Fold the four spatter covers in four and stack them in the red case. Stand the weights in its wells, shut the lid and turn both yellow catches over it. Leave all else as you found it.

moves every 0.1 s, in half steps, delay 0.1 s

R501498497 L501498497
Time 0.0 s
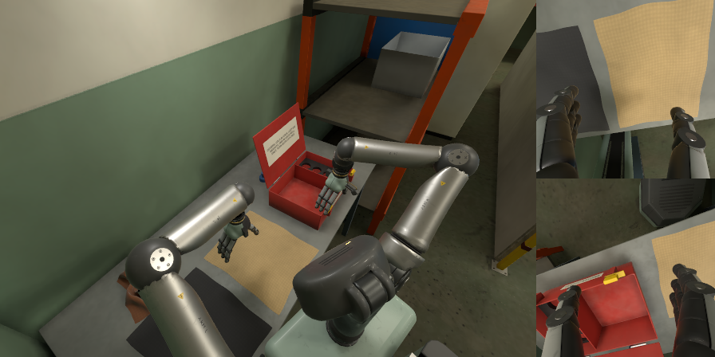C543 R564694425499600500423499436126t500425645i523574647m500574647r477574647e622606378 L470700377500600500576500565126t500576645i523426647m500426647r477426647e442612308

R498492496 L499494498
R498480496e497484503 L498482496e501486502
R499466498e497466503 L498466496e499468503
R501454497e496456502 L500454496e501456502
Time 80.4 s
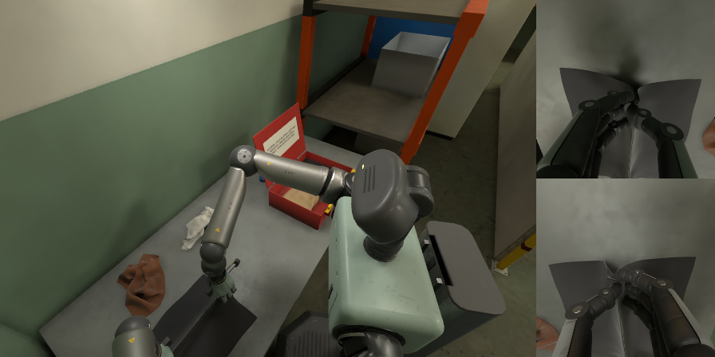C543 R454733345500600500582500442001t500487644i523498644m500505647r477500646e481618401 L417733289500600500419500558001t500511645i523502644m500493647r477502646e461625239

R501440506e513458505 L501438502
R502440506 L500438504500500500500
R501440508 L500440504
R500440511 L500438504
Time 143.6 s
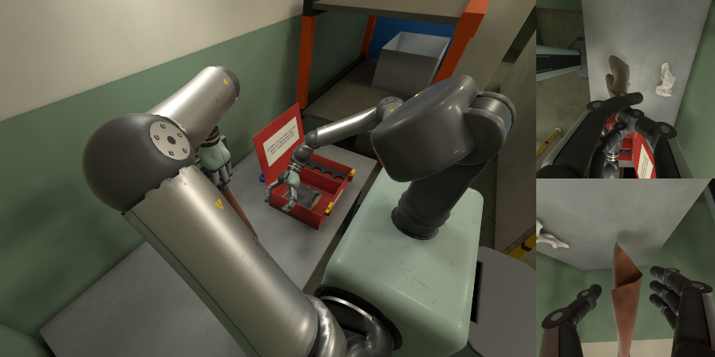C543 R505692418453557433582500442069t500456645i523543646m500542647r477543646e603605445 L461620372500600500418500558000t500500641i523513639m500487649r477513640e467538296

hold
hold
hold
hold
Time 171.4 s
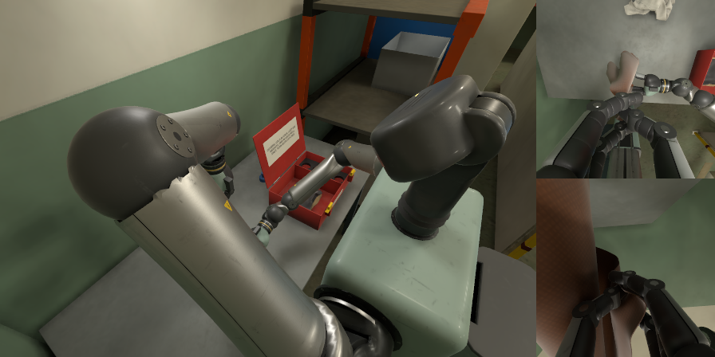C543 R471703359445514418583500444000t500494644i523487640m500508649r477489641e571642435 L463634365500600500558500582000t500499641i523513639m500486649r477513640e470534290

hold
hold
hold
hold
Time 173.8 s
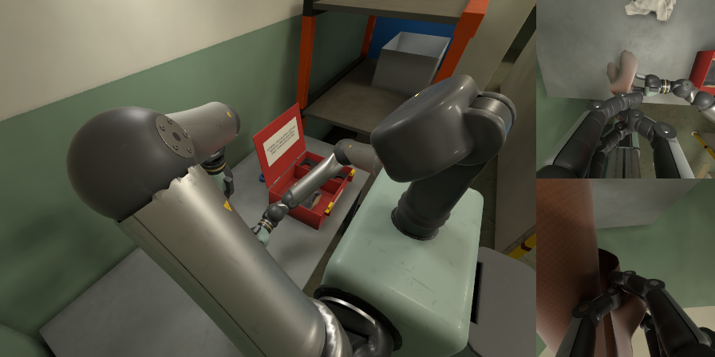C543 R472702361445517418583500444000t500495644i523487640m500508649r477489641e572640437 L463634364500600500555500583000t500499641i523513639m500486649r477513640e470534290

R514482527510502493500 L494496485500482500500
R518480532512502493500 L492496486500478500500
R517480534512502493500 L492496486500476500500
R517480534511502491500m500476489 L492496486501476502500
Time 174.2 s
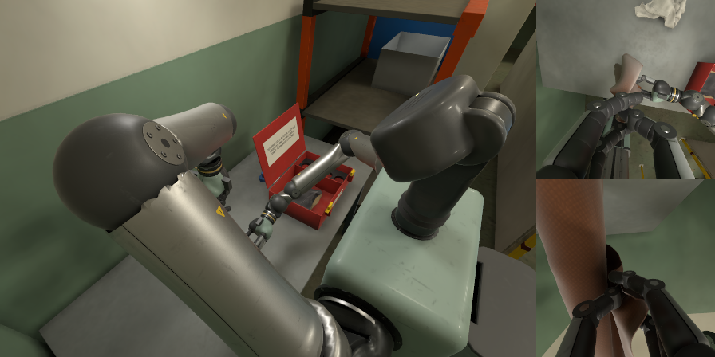C543 R475699367445525421582500443000t500496643i523487640m500509649r477488641e576634440 L461634362500600500543500590000t500499641i523513639m500486649r477513640e468534288

R516478532511500491500t500521486 L489496485501476502500
R515476531514500492500 L490496487502476499500e493502490
R512474528514500492500 L492496486501474497500
R510472524513500490500 L491496484501476497500
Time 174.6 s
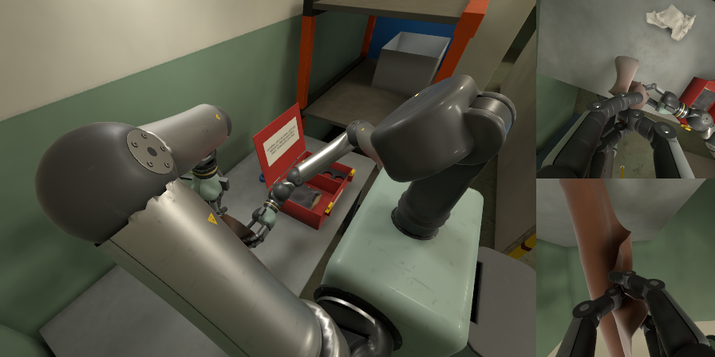C543 R479694376446537424581500442000t500496643i523487639m500510650r477487640e582623444 L459633360501600500523500597000t500499641i523513639m500486649r477513640e466535285

R509472522513500490500 L489496485503476497500
R508472523513500490500 L487496486503476497500
R507472521513500490500 L490496487503476497500
R507470521516500491500 L490496487503476497500
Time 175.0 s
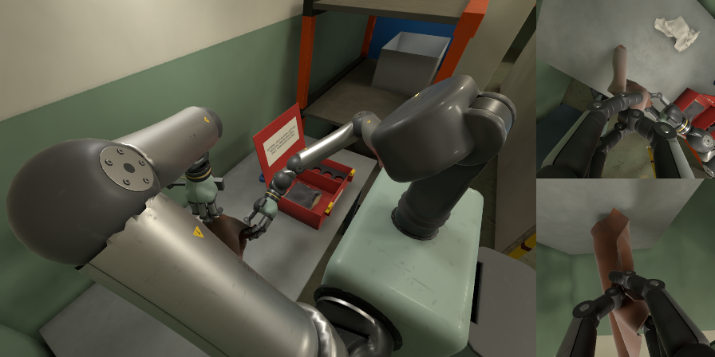C543 R480688382449548429581500441000t500496643i523487639m500510650r477487640e585616446 L456633357503600503505497600000t500499640i523513639m500486649r477513640e463536281

R509470520516498491500e496458506 L490496487503476497500
R509470520513498490500e495464504 L490498487504476498500
R507470521513500490500e497466503 L490498487504476498500
R507472521513500490500e495472504 L490498487503476497500
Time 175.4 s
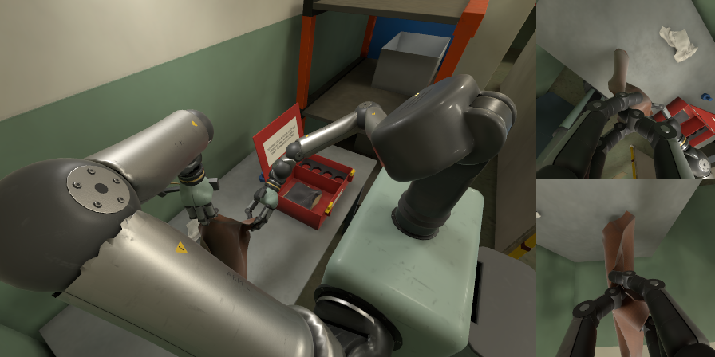C543 R482682387453559434581500442000t500497643i523487639m500510650r477487640e586608447 L454632355504600506486495599000t500499640i523513639m500486649r477513640e459538276

R506470519513500490500e496474502 L490498487503476497500
R505466517515500489500t500520487e492468501 L491498489503476497500
R503468516515498489500 L493502488500476496500
R502468514515498489500 L492506486500476496500
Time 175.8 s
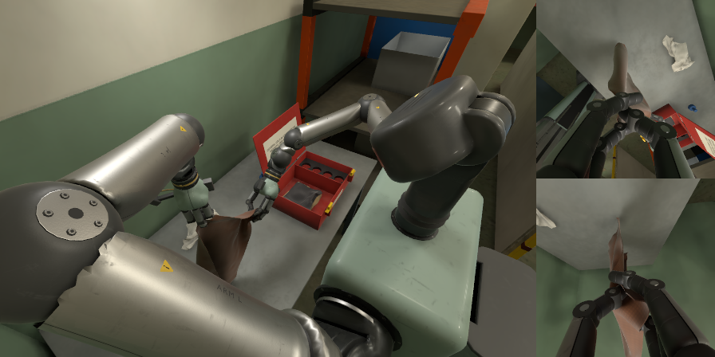C543 R483676392458569441581500442000t500497643i523487640m500510650r477487640e585601447 L452633353506600508468495595000t500499640i523513639m500486649r477513640e457540273

R501464513515500489500 L490506487502476495500
R501464513516500491500 L490506487502476495500
R501464513516500491500 L493506488502476495500
R501464513515500489500 L493506488502476495500
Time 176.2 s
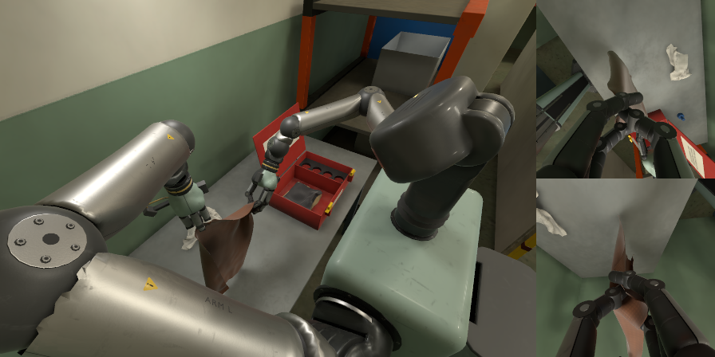C543 R483668395463577449581500442000t500497643i523487640m500510650r477487640e583594447 L449635351508599510451495587000t500498640i523513639m500486649r477513640e454543269

R501464513515500489500 L493506488502476495500
R499464513515500489500 L491506489502476495500
R501462513515500489500 L491508489502476495500e491508489
R500460511515500489500 L493510490500478496500e492508491
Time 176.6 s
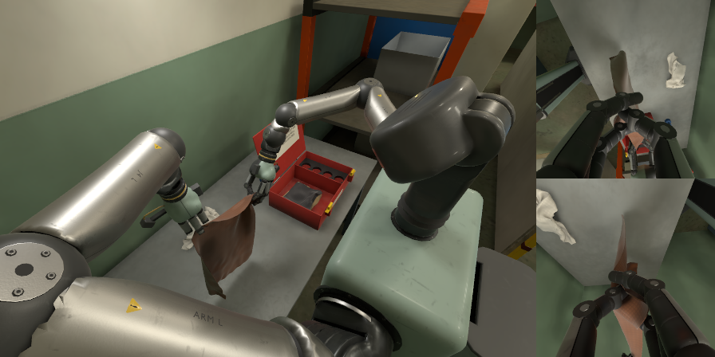C543 R483661399469585458581500441000t500497643i523487640m500510650r477487640e578587445 L447637349510599513436496577000t500498640i523513639m500486649r477513640e451546265

R499458509517500488500 L495512489501480497500e488514492
R499454509519500488500 L494518492500480496500e486518493
R499452507520500485500 L494520492500482496500
R498456505518498486500 L494520492500484496500
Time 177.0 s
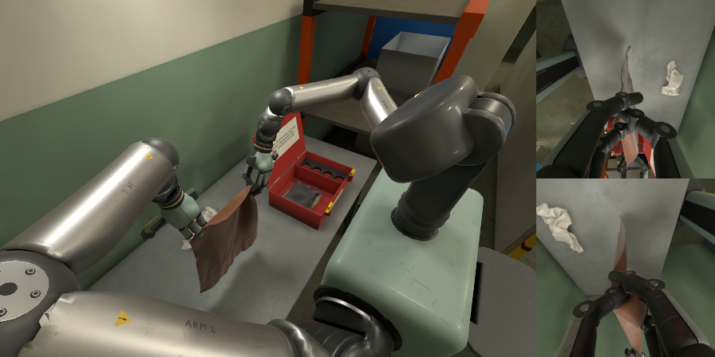C543 R483651401478593469581500442000t500497643i523487640m500510650r477487640e571577442 L446640348511598515425498566000t500498640i523513639m500486649r477513640e448549263

R498460505517500488500 L495516493501484497500
R500468504513500490500 L498514494501488497500
R502474504510500493500 L500510496501492497500
R503488503
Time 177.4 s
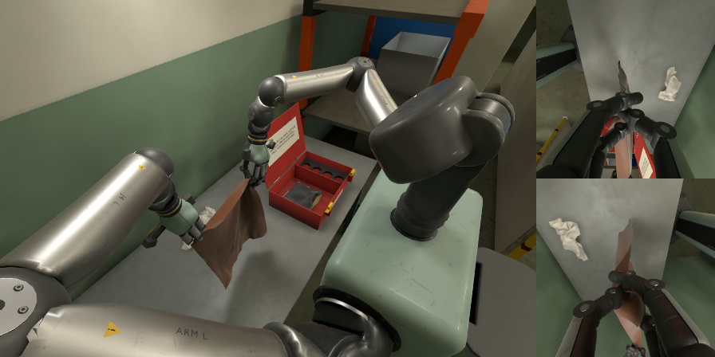C543 R482644402485596479581500442000t500497643i523487640m500510650r477488641e565570438 L445644347512598517419500559000t500498640i523513639m500486649r477513640e446552262

L501500497500498500500
hold
hold
hold
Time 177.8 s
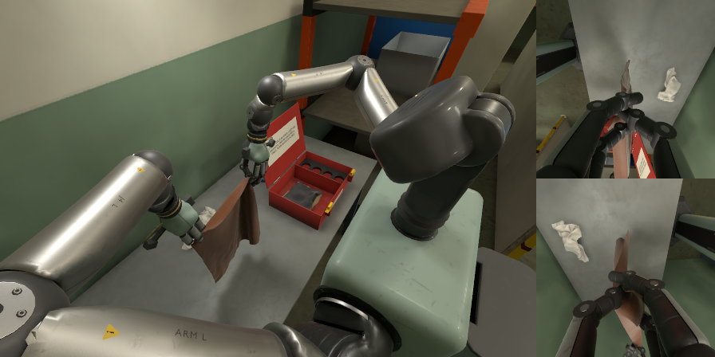C543 R482644403485597479582500442000t500497643i523487640m500510650r477489642e565569438 L445644347512598517419500558000t500498640i523513639m500486649r477513640e446552261

hold
hold
R504498498
hold
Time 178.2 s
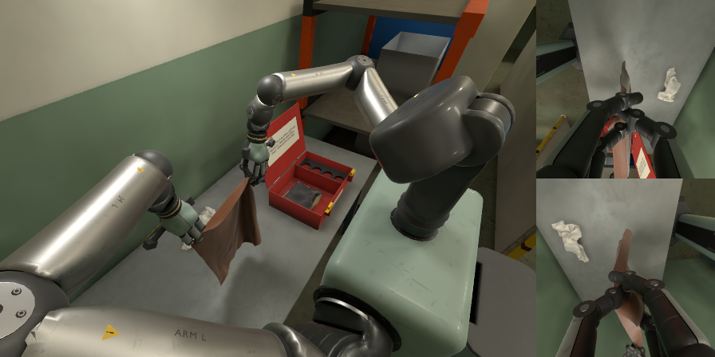C543 R482644403485597479582500442000t500497643i523487640m500510650r477489642e565569438 L445644347512598517419500558000t500498640i523513639m500486649r477513640e446552261

hold
hold
hold
hold
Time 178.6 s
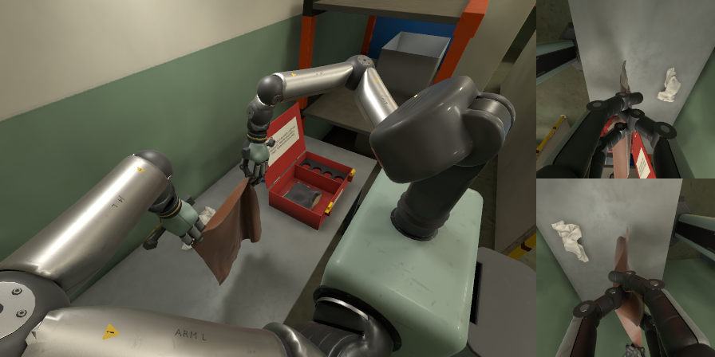C543 R482644403485597479582500442000t500497643i523487640m500510650r477489642e565569438 L445644347512598517419500558000t500498640i523513639m500486649r477513640e446552261

R496500502505500496500e484482487 L496498500
R492500506510500493500e467466475 L491498504502502499500
R484498509515502489500e455458465 L483498507504502498500
R479498511520502485500e440454452 L481498510505500496500
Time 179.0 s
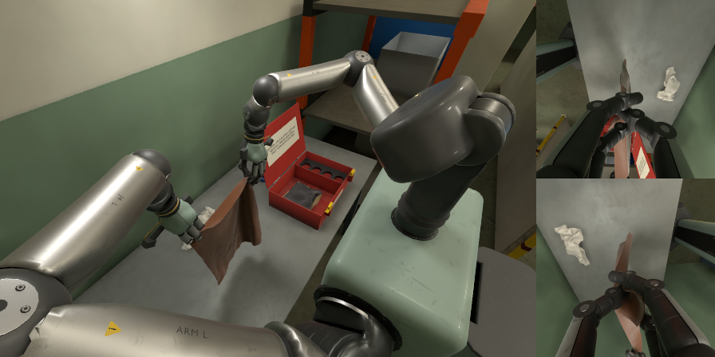C543 R480644404490598486581500442000t500497643i523487640m500510650r477489642e559563433 L443644349513597519419500559000t500498640i523513639m500486649r477513640e446553262

R477500512523500484500e433450439 L477500512505500496500
R475500513523500484500e429452430 L475498513506500498500
R476498515525500483500e427460425 L476498515506500498500
R477498516526500485500e425472421 L477498516505500496500
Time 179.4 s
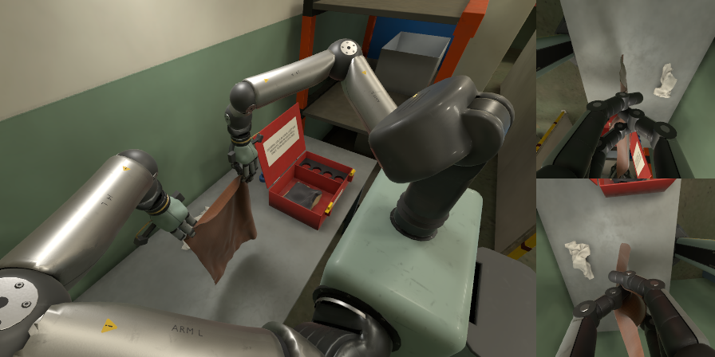C543 R475644408503600503581499442000t500497642i523487640m500510650r477489641e544553419 L437644352516596522419500558000t500498640i523513639m500486649r477513640e444555263

R477500516525500483500e425482417 L477498516505500496500
R477500516525502483500e425488410 L477498516506500498500
R478500514524500485500e432498416 L478498516506500498500
R481500512522500486500e438508420 L479498513
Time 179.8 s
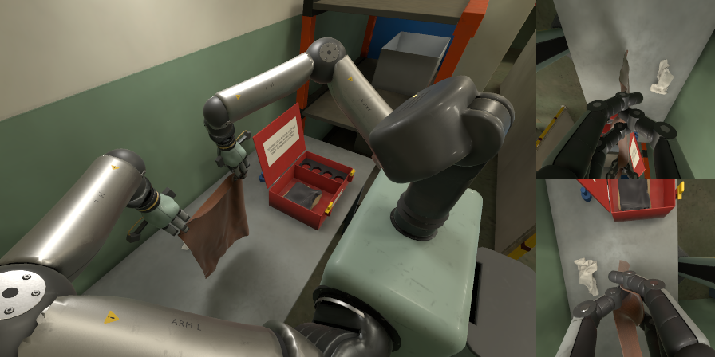C543 R469644412516597521581499442000t500497642i523487639m500510650r477489641e530549401 L432644356519595526418500558000t500498640i523513639m500486649r477513640e443557266

R488500512519500488500e448512429 L485496511504502498500
R491498510514500492500e461512445 L491496510
R498498505e477508471 L496496506502500499500
hold
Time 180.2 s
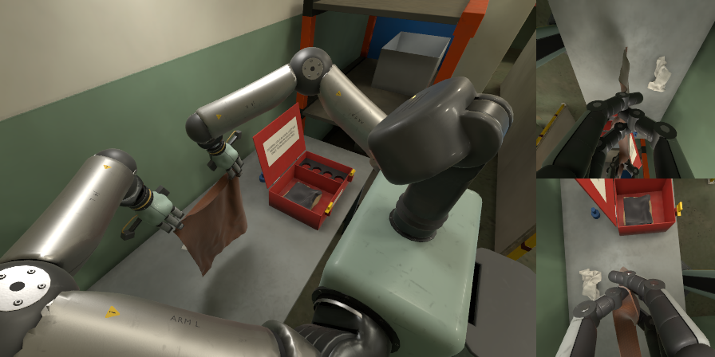C543 R466644413522593531582500442000t500497642i523487639m500510650r477488641e522550390 L429644358520594528419500558000t500498640i523513639m500486649r477513640e443558267

R508500503500502500500
L504498498
R504500500
hold
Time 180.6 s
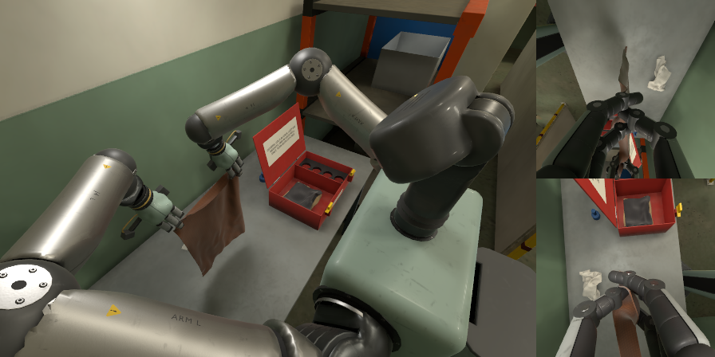C543 R466644414522593530581500442000t500497642i523487639m500510650r477488641e522551389 L429644358520594528419500558000t500498640i523513639m500486649r477513640e443558267

hold
hold
hold
hold
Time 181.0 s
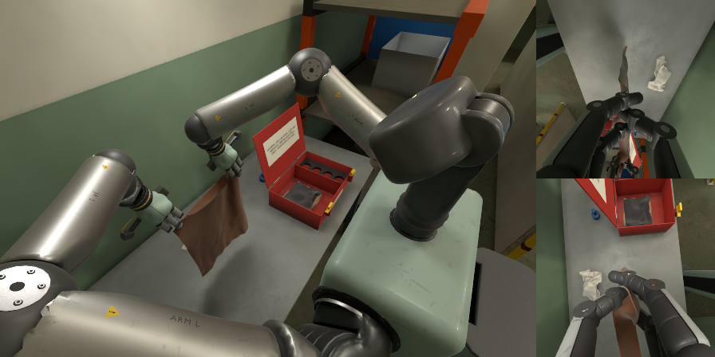C543 R466644413522593530581500442000t500497642i523487639m500510650r477488641e522551389 L429644358520594528419500558000t500498640i523513639m500486649r477513640e443558267

hold
hold
hold
hold
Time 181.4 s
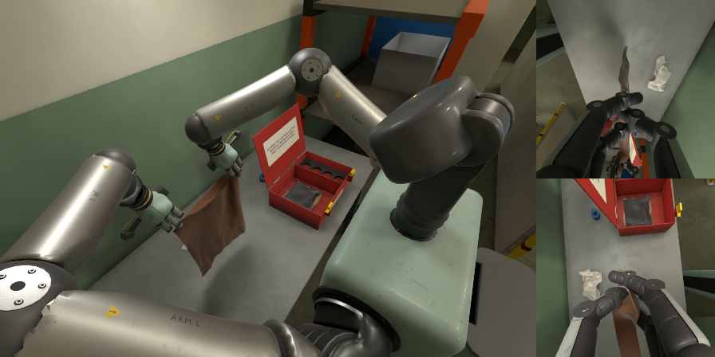C543 R466644413522593530581500442000t500497642i523487639m500510650r477488641e522551389 L429644358520594528419500558000t500498640i523513639m500486649r477513640e443558267

hold
hold
hold
hold
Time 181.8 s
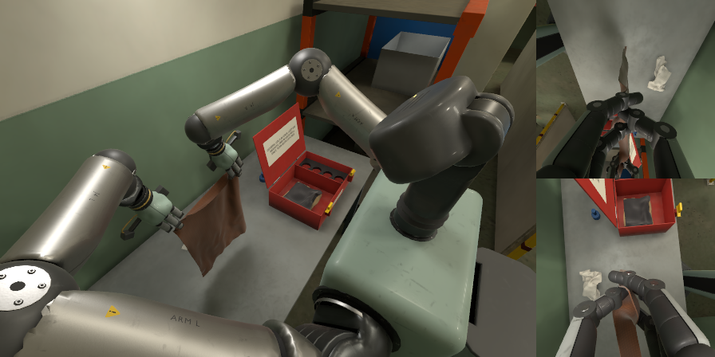C543 R466644413522593530581500442000t500497642i523487639m500510650r477488641e522551389 L429644358520594528419500558000t500498640i523513639m500486649r477513640e443558267

hold
hold
hold
hold
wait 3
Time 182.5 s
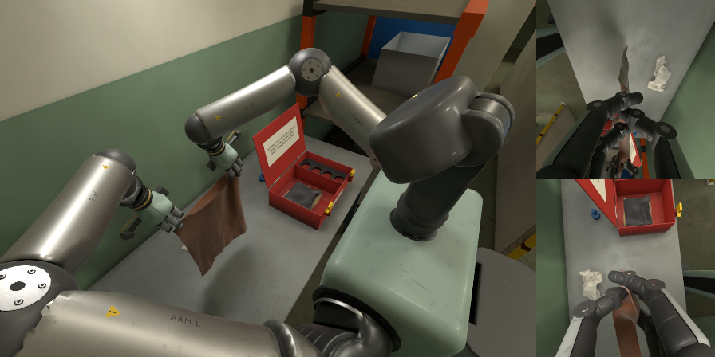C543 R466644413522593530581500442000t500497642i523487639m500510650r477488641e522551389 L429644358520594528419500558000t500498640i523513639m500486649r477513640e443558267

hold
hold
hold
hold
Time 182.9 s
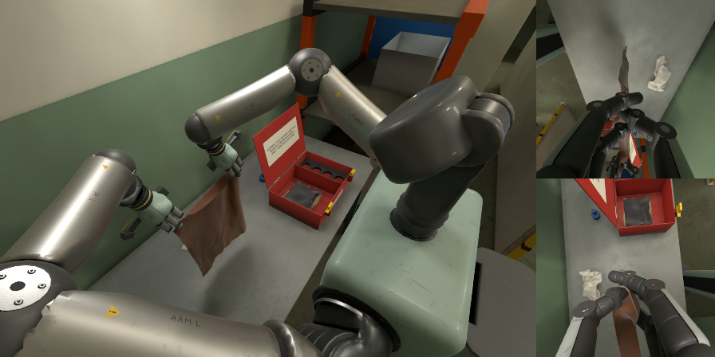C543 R466644413522593530581500442000t500497642i523487639m500510650r477488641e522551389 L429644358520594528419500558000t500498640i523513639m500486649r477513640e443558267

hold
hold
R498506505501500502500 L495502504501500502500
R488514514503500503500 L488508512502500504500
R480522519505500507500 L479514518503500507500
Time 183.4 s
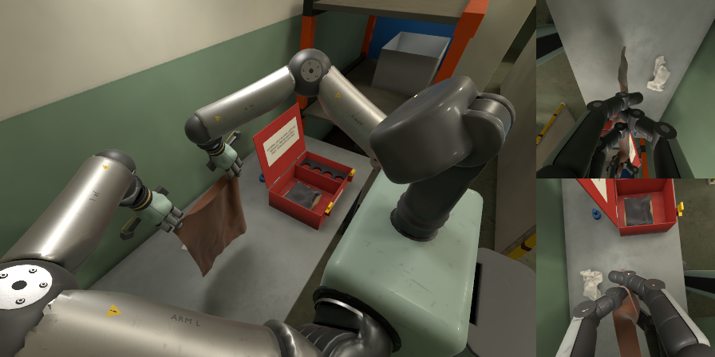C543 R465646415521592531581501442000t500497642i523487639m500510650r477488641e521552389 L427645359519594528419499558000t500498640i523513639m500486649r477513640e442559268

R473526523506500508500 L471518523506500508500e487528521
R468532527504500509500 L466522527506500508500e484534524
R466534527507500510500 L464524528506500508500e489528526
R468536527507500510500 L468524527507500510500e493520525
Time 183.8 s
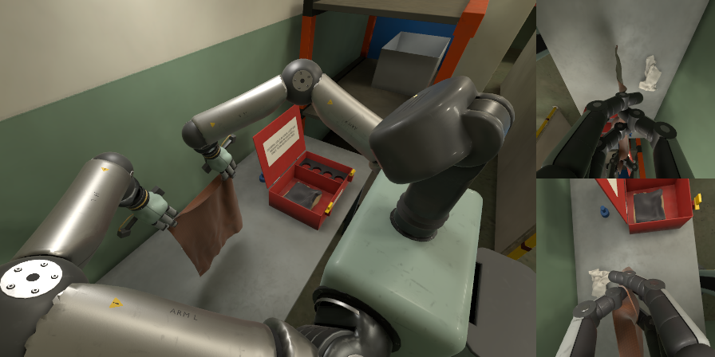C543 R458651420517592534581507442000t500497642i523487639m500510650r477488640e518556390 L420649364514594532419493558000t500498640i523513639m500486649r477513640e440563271

R473538523507500510500 L473528523507500510500
R486544513507500510500e485542521 L484536513506500508500
R502550504506500508500e493538529 L501546502506500508500
R517550493503498507500 L515548489505500507500
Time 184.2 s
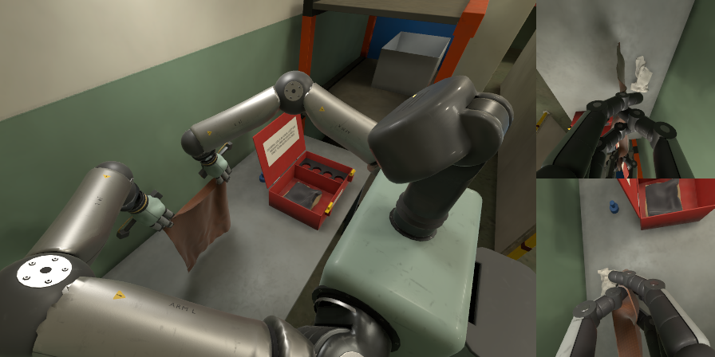C543 R453662424510591539580516442000t500498642i523487639m500510650r477488640e515565394 L415659368508593536420484558000t500498640i523513639m500486649r477513640e438568274

R526546485501498506500 L525546483504500505500
R534542479501500506500 L534544477502500506500
R537540475501500506500e509518531 L538542473502498506500t500486491
R538540477502500506500e509526535 L538540473502498506500e488536472
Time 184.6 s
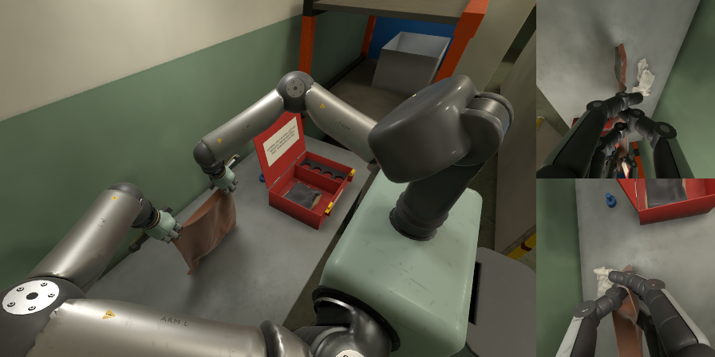C543 R459672419506591540580520443000t500498642i523487639m500510650r477488640e517567401 L421669364504592538420480557000t500498640i523513639m500486649r477513640e436573268

R538540477500500504500 L537540475502500504500
R536540478500500504500 L537542475502500504500
R538540477500500504500 L537542474502500504500t500486491m500525489
R540540476500500504500 L537540474502500504500
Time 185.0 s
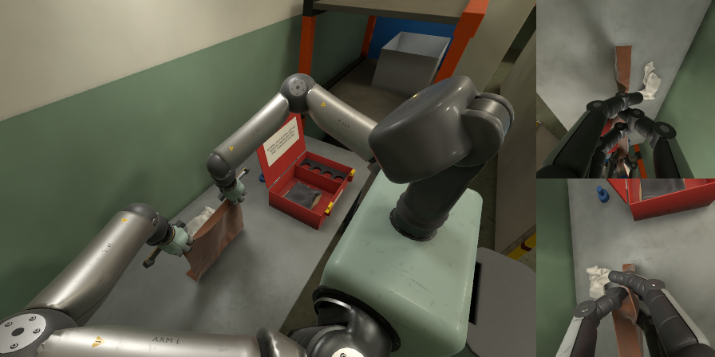C543 R466681414503591541579523444000t500498642i523487639m500510650r477488640e519571406 L429678358501592539421477556000t500498640i523513639m500486649r477513640e434579262

R538538477502500506500 L539538475502500504500
R538540477502500506500 L539540475502500506500e493538483
R538540477500500504500 L537540475e492544482
R537540475500500504500 L537540474502500504500t500485490
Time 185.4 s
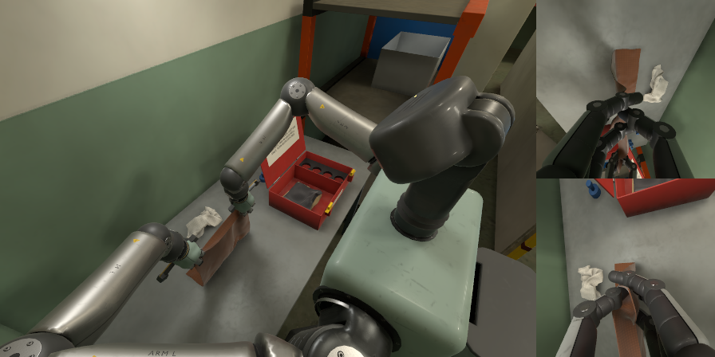C543 R474690409499591542579526444000t500498642i523487639m500510650r477488640e519574408 L437688353499591541421474556000t500498640i523513639m500486650r477513640e433586257

R536540478500500504500e500542520 L535540474502500506500
R536540478501498506500e500546522 L537542475
R538540477 L539540475500500504500
R538538477500500504500 L537540475500500504500
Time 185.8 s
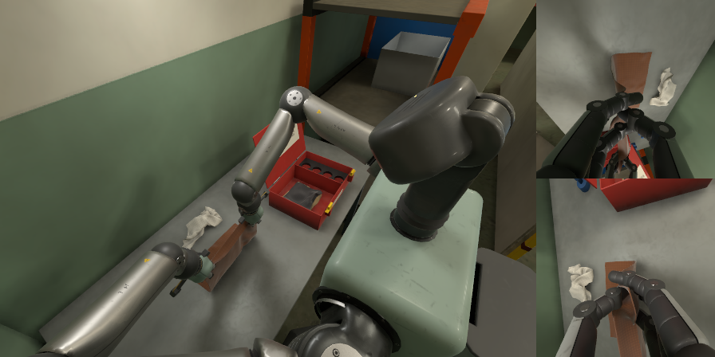C543 R481699404496591542578529445000t500498642i523487639m500510650r477488640e519582411 L444697348496591541422471556000t500497640i523513639m500486650r477513640e432592255

R539540475500500504500 L539542475502500506500e497548488
R536538476501500506500 L537540474502498506500m500526489e497550484
R536538478501498506500 L537540474500498504500
R536538478498498505500 L537538475500498504500
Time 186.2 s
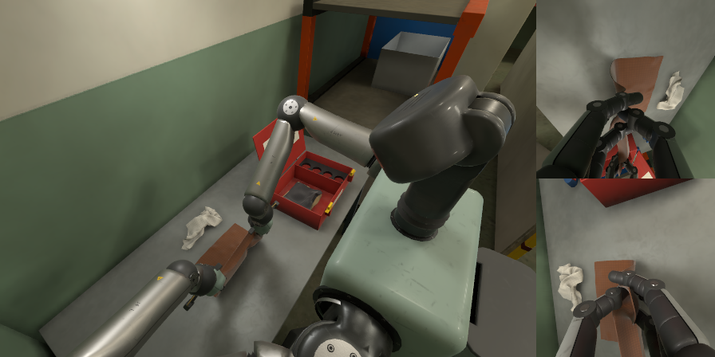C543 R488708398492590542577533446000t500498642i523487639m500510650r477488640e517588411 L451706342492590542423468555000t500497640i523513639m500485650r477513640e432601253

R538540477498500505500 L539540475500498504500e504544494
R538540477498500505500 L540540476500500504500e505554487
R536538478498498505500 L537542475498500505500
R536538476498498505500 L537540474499498507500
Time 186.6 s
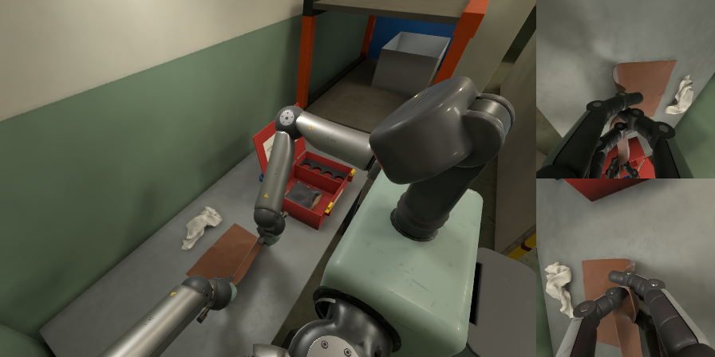C543 R496717393488590541577535446000t500498642i523487639m500510650r477488640e515596410 L459715337489590541424466555000t500497640i523513639m500485650r477513640e432611251

R538540477498498505500 L537540475
R538538477499498507500e505560507 L537540475500498504500e511550485
R536536478e506562504 L537540475501498506500e516556480
R538540477498500505500 L538542473
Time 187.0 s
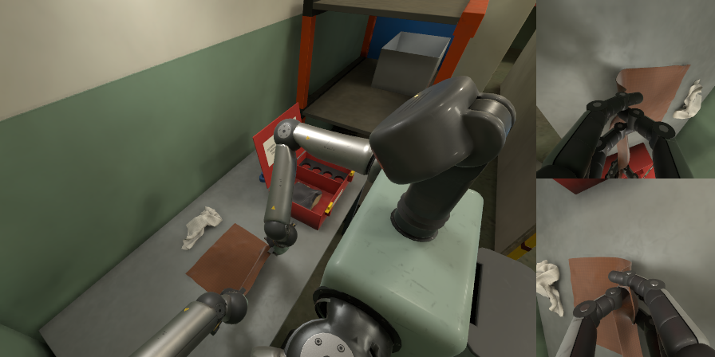C543 R503726388484590540576537447000t500498642i523487639m500510650r477488640e515608410 L467725331484590541424463554000t500497640i523513639m500485650r477513640e435621249

R536538476499500507500 L535540474500500504500
R536538476499498507500 L536542476499498507500e516550487
R536540478 L537542475e523554482
R536538478498498505500 L537540475498498505500e522550484
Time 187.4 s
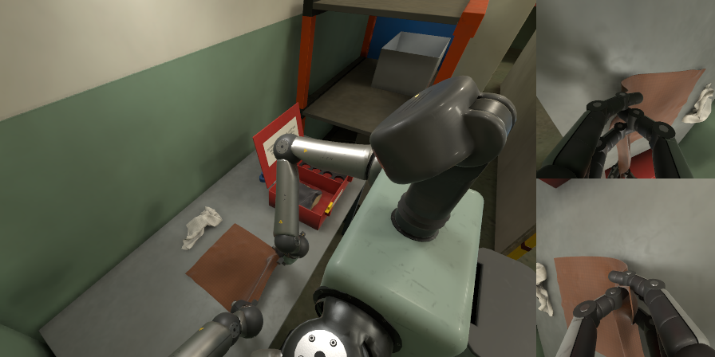C543 R510735383480590539575540447000t500498642i523487639m500510650r477488641e514618406 L475734325481590540425461553000t500497640i523513639m500485650r477513640e438631246

R536536476496498506500e515552500 L537540475498498505500e523550488
R536534478493498505500e529556518 L536538476496496506500e521546498
R532530482493498505500e537552526 L533534480494496507500e515536511
R525524487493498505500e534540523 L528526484495498504500e514528512
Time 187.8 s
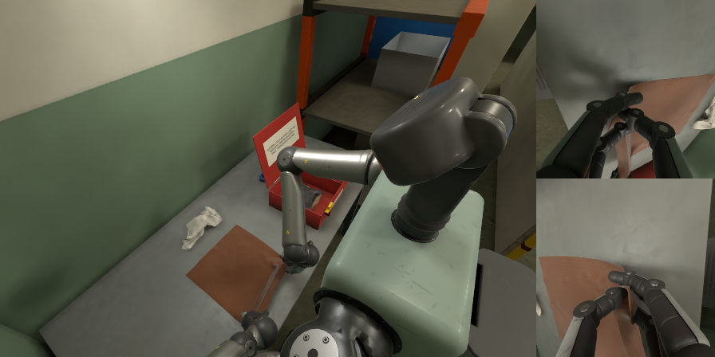C543 R517743378476590536575541447000t500498642i523487639m500510650r477488641e519630407 L482742320477590536426459553000t500497640i523513639m500485650r477513640e443641246

R520516491495498504500e525526518 L519518488497498503500e512522503
R511508495e515514511 L510510493
hold
R502498499
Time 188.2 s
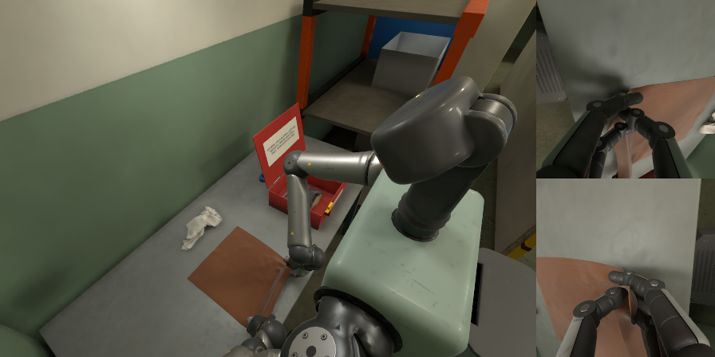C543 R520745376474591534574541447000t500498642i523487639m500510650r477488641e522634409 L485745319475590535426459553000t500498640i523513639m500485650r477513640e444644246

Lt500483490m500528488
Lm500528489
hold
hold
hold
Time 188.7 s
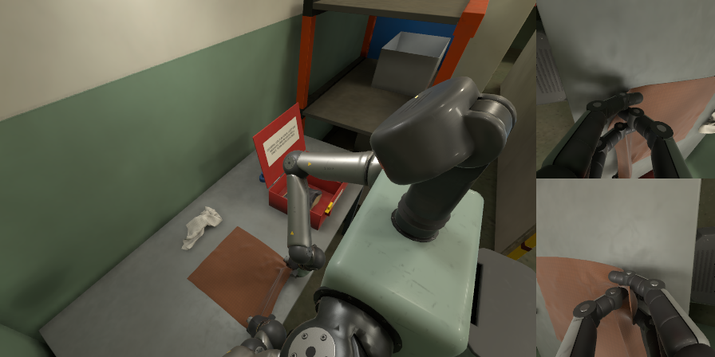C543 R520745376474591534574541447000t500498642i523487639m500510650r477488641e522634409 L485745319475590535426459553000t500496641i523513639m500484651r477513640e444644246

Lm500529487
hold
Rt500517489i500502501m500477489r500501500 Lt500486490i500498501m500527488r500498501
Rt500504496i500514505m500489494r500513504e509502511 Lt500497496i500486505m500515493r500486505
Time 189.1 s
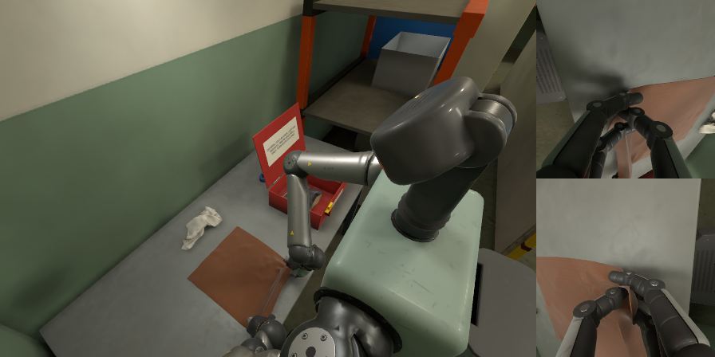C543 R520745376474591534574541447000t500498642i523487640m500510650r477488641e522634409 L485745319475590535426459553000t500497642i523513640m500485651r477513640e444644246

R502498499498500501500t500485501i500527506m500506496r500526505e519506518 L502498499498500501500t500517502i500473506m500497496r500473506
Rt500476503i500530506m500511497r500529505e519506520 L504498498t500528503i500470506m500489497r500470506
R504496498496500502500t500473504i500522503m500515497e519504520 L504498500497498499500t500529504m500489496r500478503
R504496498t500481503i500518502r500518502e519504520 L504496500497498499500t500522501i500482501r500482501
